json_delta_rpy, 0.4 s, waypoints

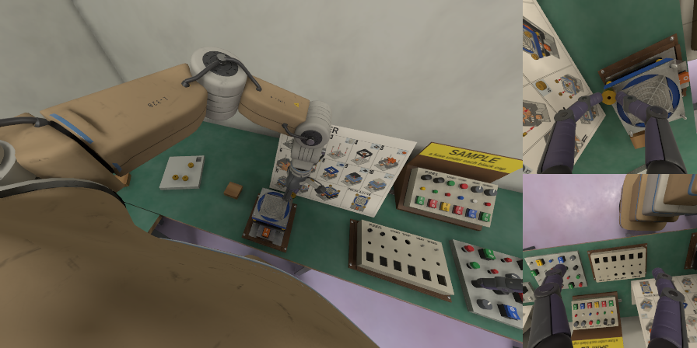R 271 -365 312, 0 0 -100, 0 100 0, 126, tips 0 -74 146, 0 74 147. L 388 73 107, 0 0 -100, -97 23 0, 17, tips 0 16 146, 0 -18 146. Base. Head 28 55. Camera 80 32 650, 50 27 -82, 47 -88 0

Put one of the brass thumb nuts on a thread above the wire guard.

{"right": {"position": {"x": 0.1, "y": 0.0, "z": -0.1}, "rotation": {"roll": -0.3, "pitch": 0.1, "yaw": 0.0}, "index": {"index_x": 0.0, "index_y": -0.1, "index_z": 0.0}}, "left": {"position": {"x": -1.1, "y": 0.3, "z": -5.7}, "grip": 0.02, "thumb": {"thumb_x": 0.0, "thumb_y": -14.8, "thumb_z": -6.3}, "index": {"index_x": 0.0, "index_y": 22.0, "index_z": -9.5}}, "base": {"forward": 0.2, "left": -0.2, "turn_left": 0.0}}
